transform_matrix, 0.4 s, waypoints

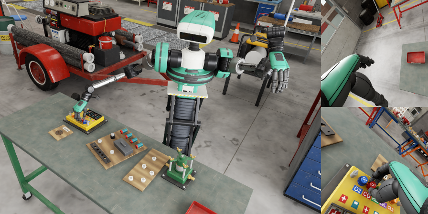R 174 -723 65, 0 -1 -100, 86 -51 1, 12, tips 15 34 124, 23 61 125, 6 60 125, -10 43 56, -22 42 51. L 537 289 643, 0 0 -100, -99 -12 0, 96, tips 15 12 123, 21 -106 124, 4 -106 125, -13 -107 122, -28 -104 102. Base. Camera 1498 -176 1103, -83 0 -55, -5 100 7
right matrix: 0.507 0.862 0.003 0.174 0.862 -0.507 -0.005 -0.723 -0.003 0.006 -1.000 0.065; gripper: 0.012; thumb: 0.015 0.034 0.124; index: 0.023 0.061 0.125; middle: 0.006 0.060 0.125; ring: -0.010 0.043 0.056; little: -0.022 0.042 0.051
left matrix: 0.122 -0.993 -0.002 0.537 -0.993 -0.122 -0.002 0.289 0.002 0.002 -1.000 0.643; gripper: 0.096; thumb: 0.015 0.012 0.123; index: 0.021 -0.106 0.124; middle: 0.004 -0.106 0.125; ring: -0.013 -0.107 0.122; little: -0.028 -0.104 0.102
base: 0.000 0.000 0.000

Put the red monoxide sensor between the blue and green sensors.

right matrix: 0.517 0.856 0.002 0.173 0.856 -0.516 -0.007 -0.722 -0.005 0.006 -1.000 0.065; thumb: 0.015 0.033 0.124; index: 0.023 0.062 0.125; middle: 0.006 0.061 0.125; ring: -0.011 0.043 0.056; little: -0.021 0.041 0.051
left matrix: 0.109 -0.994 -0.003 0.537 -0.994 -0.109 0.000 0.288 0.000 0.003 -1.000 0.643
